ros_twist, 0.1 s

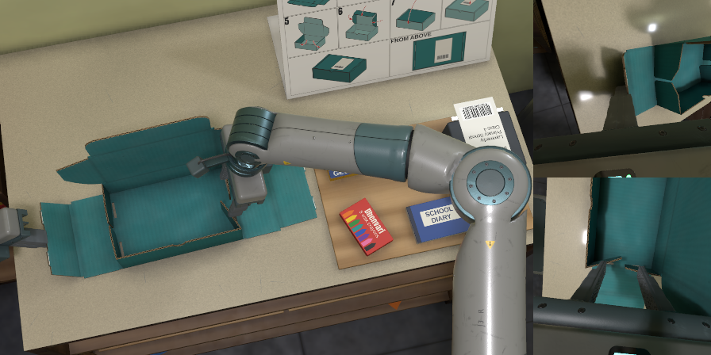R 648 -34 76, 1 18 -98, 100 0 1, 60. L 646 298 24, 1 -52 -86, 2 -86 52, 0. Base. Camera 255 -6 1324, 31 -7 -95, -22 -97 0

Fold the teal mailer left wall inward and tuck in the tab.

right_twist: {linear: {x: 0.000, y: 0.000, z: 0.000}, angular: {x: 0.00, y: 0.00, z: 0.00}}
right_gripper: {position: 0.061}
left_twist: {linear: {x: 0.000, y: -0.033, z: 0.071}, angular: {x: 0.04, y: -0.09, z: -0.18}}
left_gripper: {position: 0.000}
cmd_vel: {linear: {x: 0.000, y: 0.000}, angular: {z: 0.00}}
